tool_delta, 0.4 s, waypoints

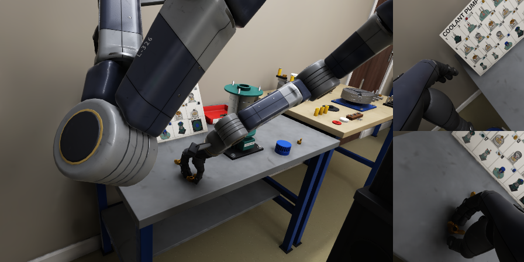R 26 476 652, 1 100 0, -66 1 75, 26, tips 15 26 124, 24 68 125, 6 67 125, -9 40 66, -22 39 60. L -163 155 590, 0 100 0, 41 0 -91, 96, tips 15 12 123, 21 -106 124, 4 -106 125, -13 -107 122, -28 -104 102. Base. Camera 491, 4 43 90, 100 -8 0

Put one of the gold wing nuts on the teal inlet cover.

R501500500500500500484t500509500i500492500m500490500r500500500l500500500 L500500500500500500500 B500500500
